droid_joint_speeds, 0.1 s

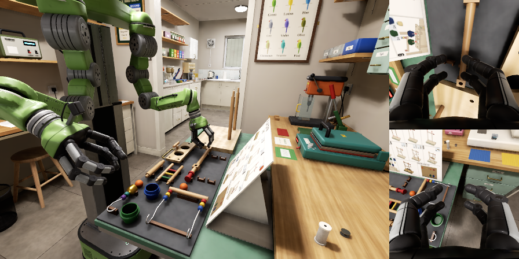R joints 54 -31 65 78 88 -111 63, 468 -403 245, 77 28 -57, 34 -94 0, 39, tips 18 -28 147, 18 28 146, -18 28 146, -18 -27 146. L joints -12 -26 47 86 26 -104 50, 489 136 95, 37 4 -93, -92 -9 -38, 26, tips 19 21 146, 18 -21 146, -18 -21 146, -18 21 146. Torso joints 727. Base. Camera 785 -642 462, -40 86 -33, 90 43 3

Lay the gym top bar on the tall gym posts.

[-0.04, -0.02, 0.00, 0.03, -0.04, 0.03, 0.01, 0.69, 0.000, 0.000, 0.000, 0.000, 0.000, 0.000, 0.000, 0.000, 0.000, 0.000, 0.000, 0.000, 0.04, 0.02, -0.01, -0.02, 0.02, 0.01, -0.04, 0.79, 0.000, 0.000, 0.000, 0.000, 0.000, 0.000, 0.000, 0.000, 0.000, 0.000, 0.000, 0.000, 0.000, -0.099, -0.150, -0.09]
